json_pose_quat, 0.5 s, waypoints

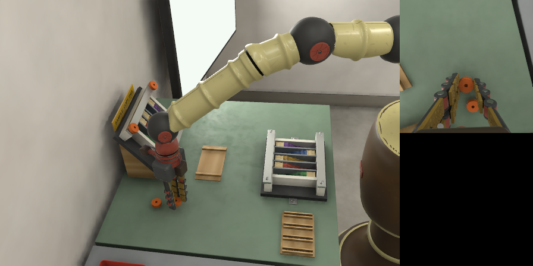R 761 283 49, 1 0 -100, 32 95 0, 27. Base. Camera 451 1081 1022, 20 -73 -65, -98 -19 -8
{"arm": {"position": [0.761, 0.283, 0.049], "rotation": [0.002, 0.160, 0.987, 0.001], "gripper": 0.027}, "base": [0.000, 0.000, 0.000]}

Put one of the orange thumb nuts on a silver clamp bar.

{"arm": {"position": [0.663, 0.259, 0.116], "rotation": [0.001, 0.088, 0.996, -0.001], "gripper": 0.018}}
